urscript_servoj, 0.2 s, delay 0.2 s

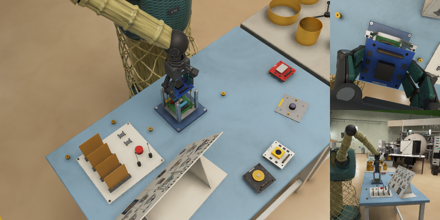R joints 150 33 27 128 -55 -52 44, 569 -191 1041, -1 0 -100, 17 -98 -1, 83. Torso joints 634. Base. Camera 1290 -559 2056, -53 22 -82, 49 87 -8
servoj([2.6260, 0.5781, 0.4794, 2.2256, -0.9605, -0.9065, 0.7663])
rq_move(67)
set_torso([0.634])
set_base([0.000, 0.000, 0.0000])

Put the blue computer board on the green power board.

servoj([2.5960, 0.5706, 0.4669, 2.2338, -0.9986, -0.8690, 0.7901])
rq_move(88)
set_torso([0.635])
set_base([0.000, 0.000, 0.0002])
